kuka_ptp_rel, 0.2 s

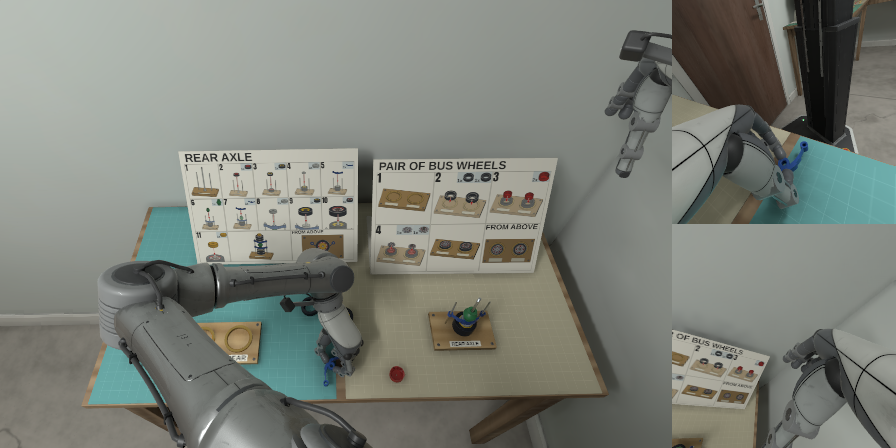R joints 106 35 -57 84 -108 100 -113, 606 48 553, 0 0 -100, 100 0 0, 104, tips 9 -10 133, 25 112 135, 7 113 135, -11 113 131. L joints 24 72 -56 113 105 -71 -69, 331 355 17, -34 12 -93, 30 96 1, 4, tips 17 -37 122, 18 -68 123, 7 -47 69, -11 -45 61. Torso joints 832. Base. Camera 80 224 908, 55 25 -80, 40 -92 -1

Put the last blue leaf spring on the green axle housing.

R: PTP_REL {A1 0.02, A2 -0.01, A3 0.00, A4 -0.07, A5 0.01, A6 0.00, A7 -0.05}
L: PTP_REL {A1 0.46, A2 2.32, A3 1.80, A4 2.72, A5 2.43, A6 3.24, A7 6.07}
L: GRIP(0.0)
L: SET_middle({middle_x 0.0, middle_y -0.5, middle_z -1.6})
L: SET_ring({ring_x 0.0, ring_y -1.0, ring_z -0.5})
